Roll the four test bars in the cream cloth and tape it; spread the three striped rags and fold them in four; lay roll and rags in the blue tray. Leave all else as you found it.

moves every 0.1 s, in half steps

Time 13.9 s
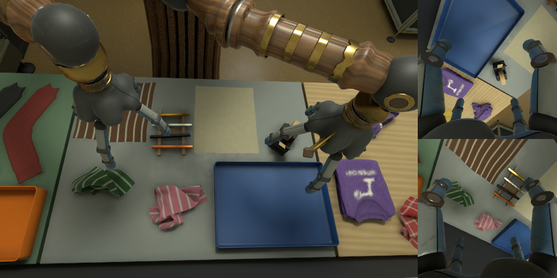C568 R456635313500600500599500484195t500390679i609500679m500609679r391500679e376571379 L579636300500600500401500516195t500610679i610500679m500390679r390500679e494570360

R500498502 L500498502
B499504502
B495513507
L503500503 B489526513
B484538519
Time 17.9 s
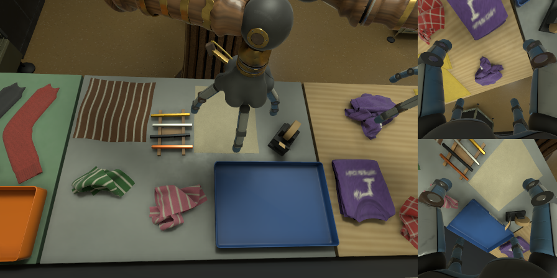C568 R529635326500600500600500501195t500390679i609500679m500609679r391500679e439571378 L662632331514599503405515472195t500610679i610500679m500390679r390500679e566579386

L512496496498484490500e518518518
L512498498498484490500e520520519
L509498499498482490500e521520522
L509500499498482490500e523520523
L507502499498482488500e522520524
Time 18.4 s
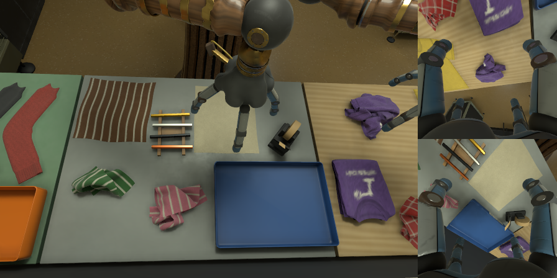C568 R529635326500600500600500501195t500390679i609500679m500609679r391500679e439571378 L666632330523597505413523457195t500610679i610500679m500390679r390500679e572585392

L504502500498482488500e524522525
L502504501496482488500e525522528
L500508500496482488500e526522532
L496510498496484490500e527522533
L492510499498490490500e529522534
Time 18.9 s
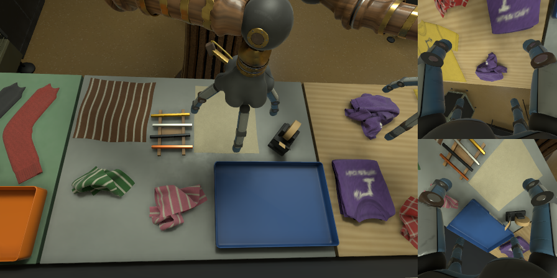C568 R529635326500600500600500501195t500390679i609500679m500609679r391500679e439571378 L666634329532594508424531442195t500610679i610500679m500390679r390500679e578591401

L488508497499498493500e528520531
L484504491500510496500e525516528
L479500487503522499500e523512523
L475494483504532500500e524508516
L474486479507542503500e522504509
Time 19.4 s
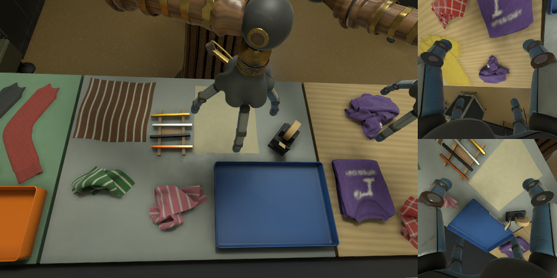C568 R529635326500600500600500501195t500390679i609500679m500609679r391500679e439571378 L661635325537593505416535458195t500610679i610500679m500390679r390500679e586596410

L474482474508552506500e521502502
L472480473508556506500e518500499
L472480478509554504500e518500499
L472478478509554504500e517498496
L472480480511556505500e515498495
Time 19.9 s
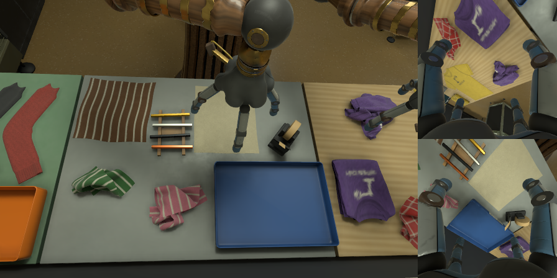C568 R529635326500600500600500501195t500390679i609500679m500609679r391500679e439571378 L653630317533594496406533509195t500610679i610500679m500390679r390500679e591597411

L469480481511558505500e515498495
L466482482510558502500e516500498
L466482482508558501500e516500498
L468482484510560502500e518498499
L467482486511560500500e519498497
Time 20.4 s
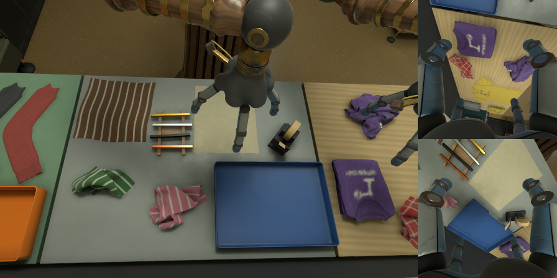C568 R529635326500600500600500501195t500390679i609500679m500609679r391500679e439571378 L645625312527596489423529557195t500610679i610500679m500390679r390500679e595597412

L465482485509562499500e519498497
L465482485509562499500e519498495
L469480487507562499500e522496494
L470482488508562497500e524496495
L472484489508560497500e526496494
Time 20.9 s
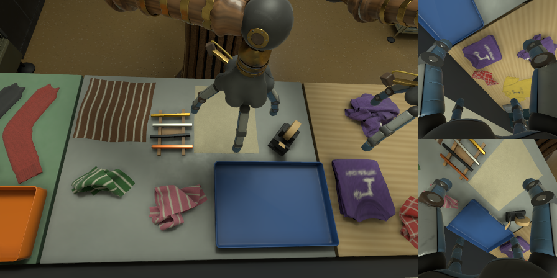C568 R529635326500600500600500501195t500390679i609500679m500609679r391500679e439571378 L635621307521596483475522594195t500610679i610500679m500390679r390500679e600597412

L475484492508560497500e526496494
L476486495506558496500e528494496
L477488497507558494500e527494498
L477490499507558494500e527494498
L477494503509558495500e529496499
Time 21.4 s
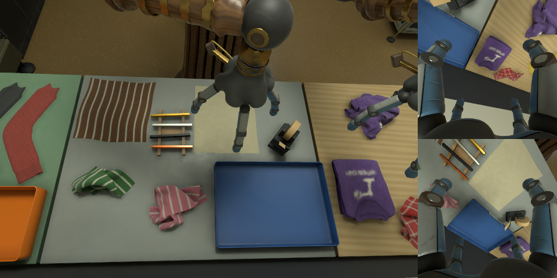C568 R529635326500600500600500501195t500390679i609500679m500609679r391500679e439571378 L630618305516597480526516595195t500610679i610500679m500390679r390500679e607596413

L476496505509558495500e529496499
L476498510509556495500e528496501
L478502512509556495500e528496505
L476506516509556495500e527496507
L476508520510556496500e527496507
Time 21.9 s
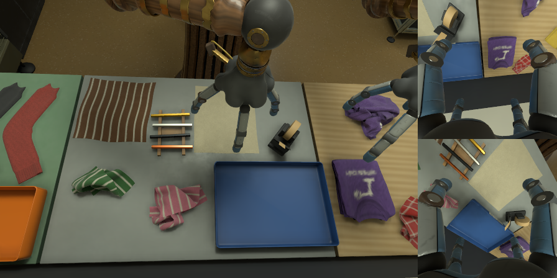C568 R529635326500600500600500501195t500390679i609500679m500609679r391500679e439571378 L623619308510598481576505564195t500610679i610500679m500390679r390500679e614596415

L476510522510556498500e527496507
L477510523510556498500e527496507
L479512526510554498500e527496509
L477514529510554498500e526496511
L476516531510554498500e526496511
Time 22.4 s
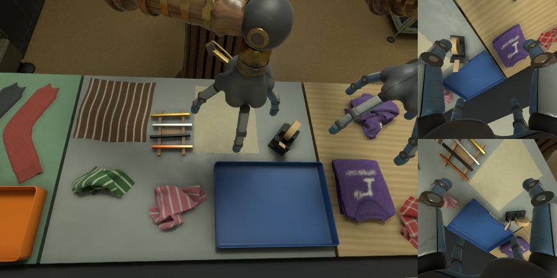C568 R529635326500600500600500501195t500390679i609500679m500609679r391500679e439571378 L616623315505599486599498516195t500610679i610500679m500390679r390500679e620596420

L477514529509554499500e528496510
L477514529509554499500e529494508
L476512527507554499500e532492507
L478508521503554497500e536490506
L480504516502552496500e540486502
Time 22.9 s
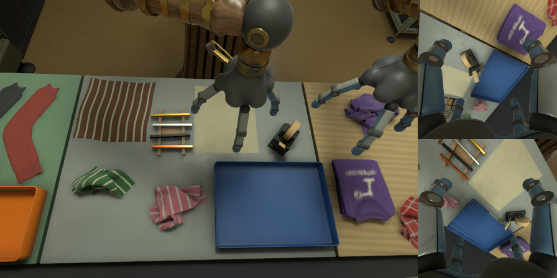C568 R529635326500600500600500501195t500390679i609500679m500609679r391500679e439571378 L610627321502599490593495465195t500610679i610500679m500390679r390500679e628595424

L479502513499550497500e543482501
L481500509499550497500e546480498
L483502510498548495500e547478496
L484502508496546494500e549476497
L485502511496544494500e548476498
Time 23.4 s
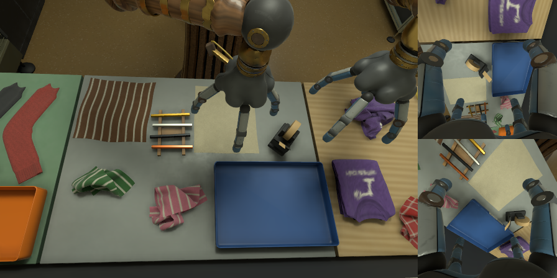C568 R529635326500600500600500501195t500390679i609500679m500609679r391500679e439571378 L606628323502599487570490430195t500610679i610500679m500390679r390500679e640590425

L487506516498542495500e546474498
L488510519500540496500e546474499
L488512523502538496500e543474501
L491514527502538496500e540476502
L494518530502536496500e539476505
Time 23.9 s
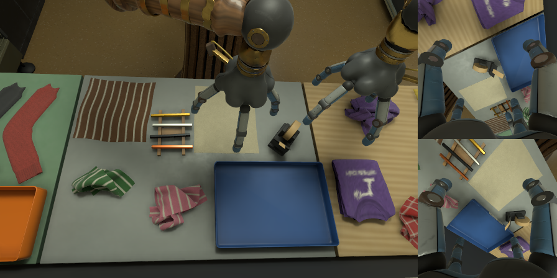C568 R529635326500600500600500501195t500390679i609500679m500609679r391500679e439571378 L603631329502599486535486407195t500610679i610500679m500390679r390500679e652584426

L494520534503532497500e537476505
L495518537505530498500e533476505
L495520537505530498500e530478506
L499520539505528498500e528478505
L498520540505524498500e527480507
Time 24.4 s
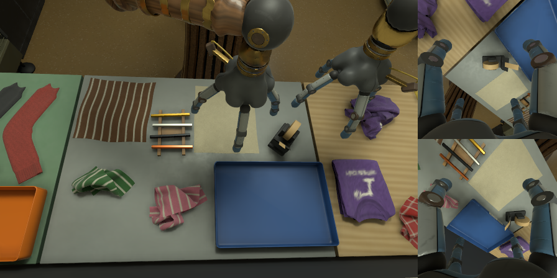C568 R529635326500600500600500501195t500390679i609500679m500609679r391500679e439571378 L603638339502599490507490401195t500610679i610500679m500390679r390500679e662577430

L500520541507522499500e526480506
L501520539506522500500e521482507
L502518538506520500500e521484507
L502516538506516500500e517484505
L503514536506516500500
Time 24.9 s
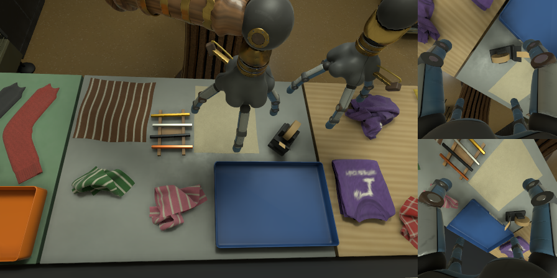C568 R529635326500600500600500501195t500390679i609500679m500609679r391500679e439571378 L604643349501600495488495401195t500610679i610500679m500390679r390500679e669572433

L501512533506514500500
L500512530504512500500
L502510527504510500500
L501508524504508500500
L500506520504508502500
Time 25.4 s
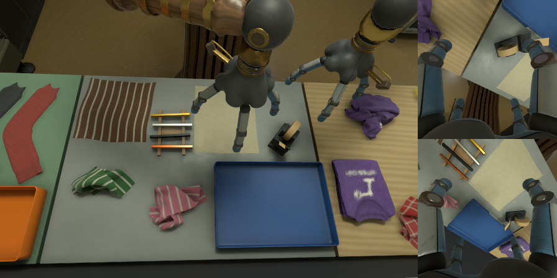C568 R529635326500600500600500501195t500390679i609500679m500609679r391500679e439571378 L604646356500600499478499403195t500610679i610500679m500390679r390500679e672569435

L499504517502506501500
L499502513502504501500
L499500508
hold
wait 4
L498498504
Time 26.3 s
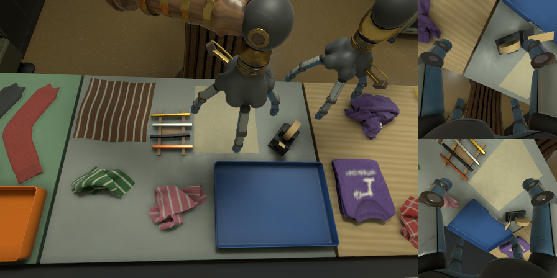C568 R529635326500600500600500501195t500390679i609500679m500609679r391500679e439571378 L605647358500600500475500403195t500610679i610500679m500390679r390500679e673568436

L498498506
hold
hold
hold
L497496501
hold
